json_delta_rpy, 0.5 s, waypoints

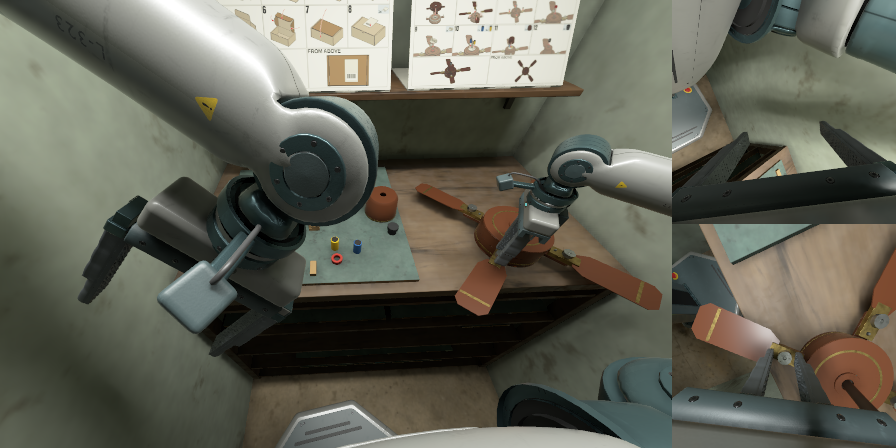R 404 -487 72, 0 0 -100, 77 -64 0, 38. L 276 147 290, 2 71 -70, 30 67 68, 128. Base. Camera 132 -18 558, 67 -13 -73, -19 -98 0

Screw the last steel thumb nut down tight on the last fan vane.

{"right": {"position": {"x": 0.3, "y": -0.6, "z": 0.5}, "rotation": {"roll": 0.1, "pitch": -0.1, "yaw": 73.4}}, "left": {"position": {"x": -0.1, "y": 0.2, "z": 0.0}}, "base": {"forward": -0.1, "left": 0.1, "turn_left": 0.0}}
